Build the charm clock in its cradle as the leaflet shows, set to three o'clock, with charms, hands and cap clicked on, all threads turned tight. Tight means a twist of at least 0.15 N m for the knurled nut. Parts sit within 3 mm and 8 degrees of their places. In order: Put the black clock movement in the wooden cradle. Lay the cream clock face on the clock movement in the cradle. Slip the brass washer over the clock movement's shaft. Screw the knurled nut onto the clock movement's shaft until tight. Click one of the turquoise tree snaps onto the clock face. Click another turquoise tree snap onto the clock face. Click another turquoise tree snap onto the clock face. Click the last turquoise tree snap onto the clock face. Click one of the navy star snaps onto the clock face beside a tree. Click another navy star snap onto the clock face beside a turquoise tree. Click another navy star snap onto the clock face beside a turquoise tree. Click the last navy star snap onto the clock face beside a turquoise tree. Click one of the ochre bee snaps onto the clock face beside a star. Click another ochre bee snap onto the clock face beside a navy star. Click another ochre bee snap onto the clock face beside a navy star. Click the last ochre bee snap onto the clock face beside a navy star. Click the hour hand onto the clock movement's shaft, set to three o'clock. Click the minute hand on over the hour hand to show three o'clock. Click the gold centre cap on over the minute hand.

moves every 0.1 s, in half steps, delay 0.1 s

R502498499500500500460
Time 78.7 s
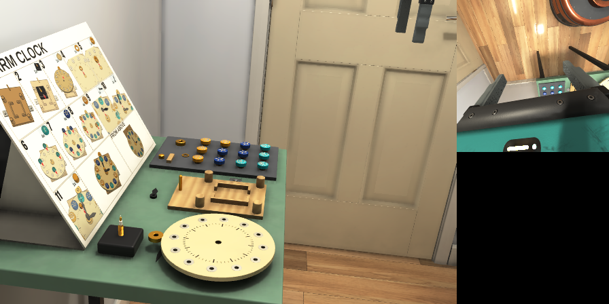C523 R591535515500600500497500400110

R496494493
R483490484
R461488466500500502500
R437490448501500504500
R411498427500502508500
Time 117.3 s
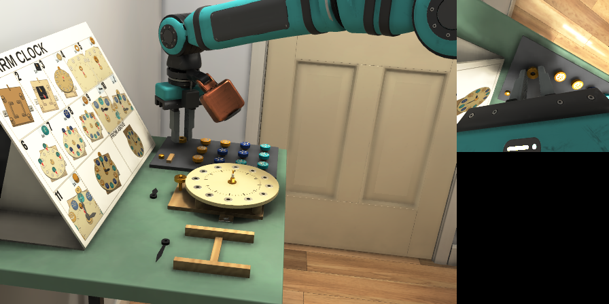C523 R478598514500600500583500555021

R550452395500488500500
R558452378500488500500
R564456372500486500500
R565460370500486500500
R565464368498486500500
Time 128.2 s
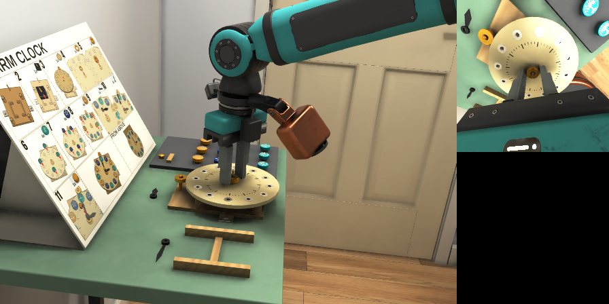C523 R504594458500600500571500571027

hold
hold
R502496499502504500500
R502496499502538500500
R502498499500582500500
R500498498500618502500
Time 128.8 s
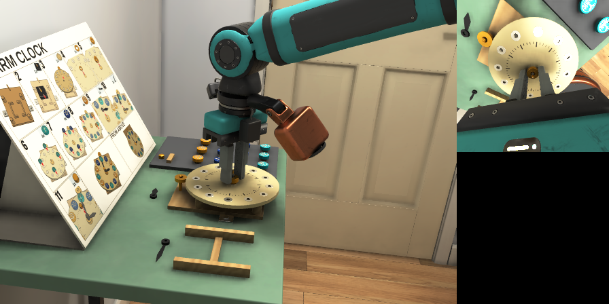C523 R504594458501600501582499557022

R500498498500632502500
R500498498501636502500
R502498499501636502500
R502498499500636502500
R502498499500636502500
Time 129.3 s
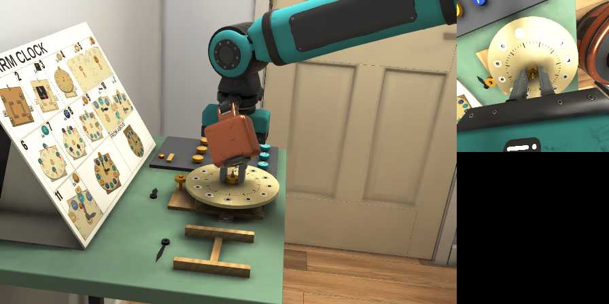C523 R504595458501600501592500461022

R500498498500636502500
R500498498501638502500
R500498498501638502500
R500498498501638502500
R502496499501636502500
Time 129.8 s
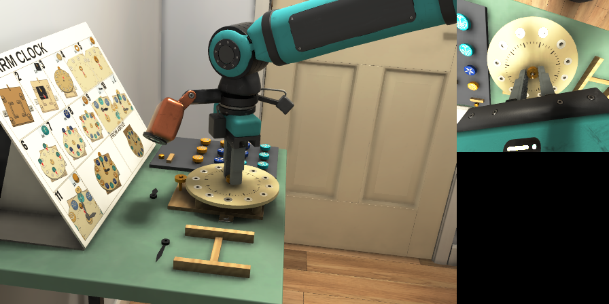C523 R504595458501600500515500401022

R502496499501636502500
R502498499502636500500
R500498498502636500500
R500498498502636500500
R500498498502636500500
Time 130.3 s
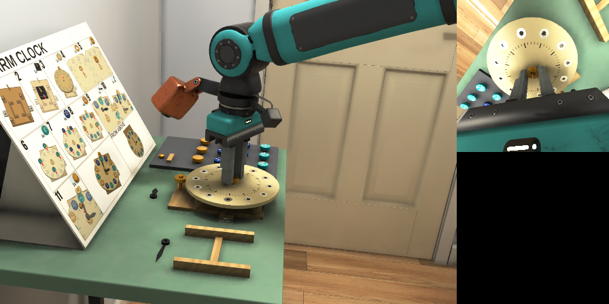C523 R504595458500600500424500435022

R502496499502636500500
R502496499500638500500
R502496499500638500500
R500498498500638500500
R500498498500636498500
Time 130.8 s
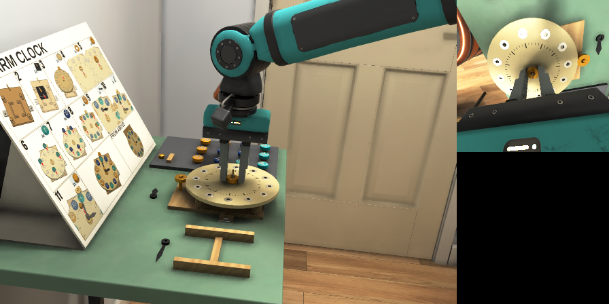C523 R504595458499600500405499531022

R500498498500636498500
R500498498500636500500
R502498499500636500500
R502498499500636500500
R502498499500636500500
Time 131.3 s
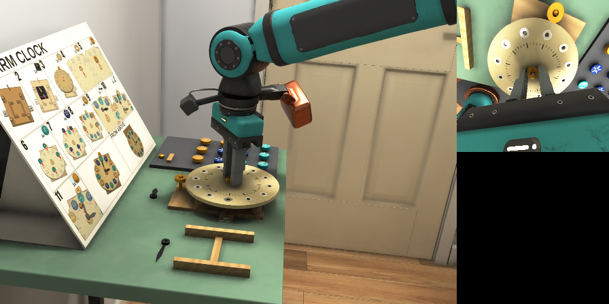C523 R504595458500600501476499597022

R500498498500624502500
R500496498500584502500
hold
hold
hold
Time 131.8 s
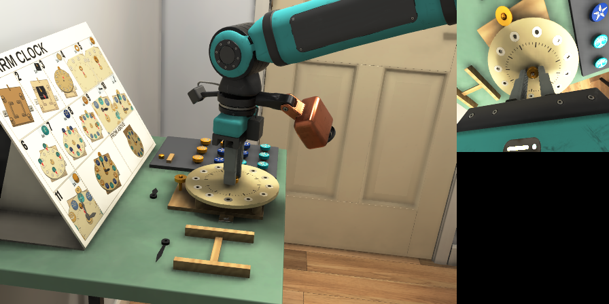C523 R504595458500600500533500595022

R502496499500500500510
R502496499500500500506
R502498499500498500500
R500498498500468500500
R500498498500424500500
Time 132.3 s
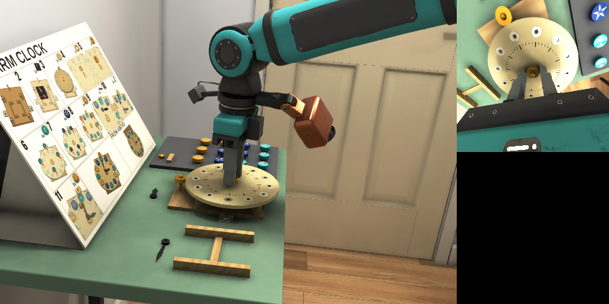C523 R504595458500600500529500596028

R500498498500384500500
R502498499500366500500
R502498499502364500500
R502496499502364500500
R502496499502364500500
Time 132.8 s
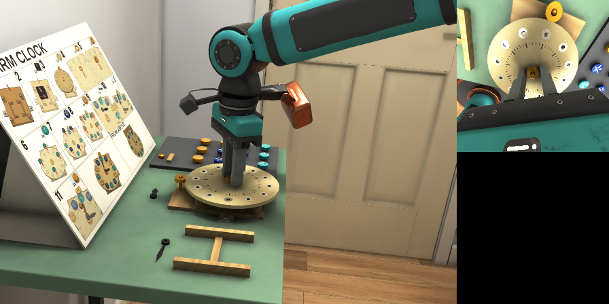C523 R504595458500600500441500581028

R502496499500362500500
R500498498500362500500
R500498498500364500500
R500498498502364500500
R502496499502364500500
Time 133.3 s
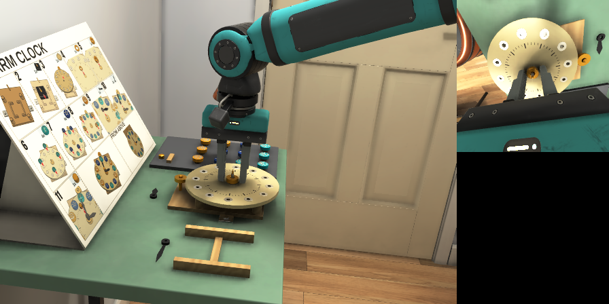C523 R504595458501600500400501492028

R502496499500364500500
R502496499500364500500
R502498499500364500500
R502498499500362500500
R502498499500362500500
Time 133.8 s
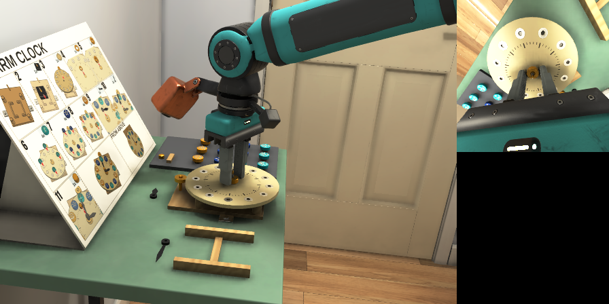C523 R504595458501600501454501411028

R502498499498364500500
R502498499498364500500
R502496499498364500500
R500496498500364500500
R500496498500364500500
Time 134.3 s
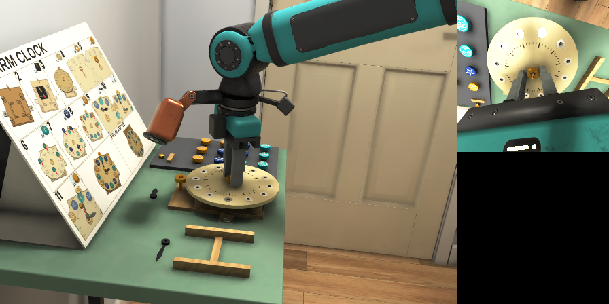C523 R504595458500600501552501414028

R500498498500364498500
R502498499499362498500
R502498499499362498500
R502496499499364498500
R500496498500364498500
